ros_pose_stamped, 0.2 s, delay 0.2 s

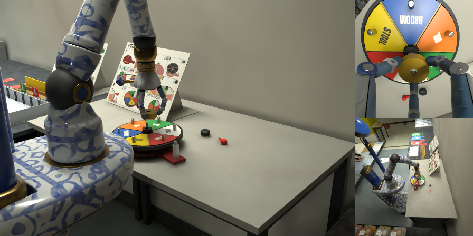R 438 142 123, 1 1 -100, 93 36 2, 48, tips 0 -31 146, 28 17 146, -28 16 146. Base. Camera -428 -812 576, 68 64 -35, 68 -73 -2
pose: {position: {x: 0.4377, y: 0.1415, z: 0.1229}, orientation: {x: 0.566, y: 0.825, z: 0.007, w: 0.004}}
gripper: {position: 0.0482}
thumb: {thumb_x: 0.0000, thumb_y: -0.0312, thumb_z: 0.1462}
index: {index_x: 0.0282, index_y: 0.0167, index_z: 0.1460}
middle: {middle_x: -0.0279, middle_y: 0.0164, middle_z: 0.1461}
base: {forward: 0.0000, left: 0.0000, turn_left: 0.000}

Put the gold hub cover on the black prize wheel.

pose: {position: {x: 0.4278, y: 0.1420, z: 0.1166}, orientation: {x: 0.570, y: 0.822, z: 0.004, w: -0.001}}
gripper: {position: 0.0338}
thumb: {thumb_x: 0.0000, thumb_y: -0.0206, thumb_z: 0.1428}
index: {index_x: 0.0152, index_y: 0.0094, index_z: 0.1416}
middle: {middle_x: -0.0157, middle_y: 0.0089, middle_z: 0.1418}
base: {forward: 0.0001, left: 0.0000, turn_left: 0.000}
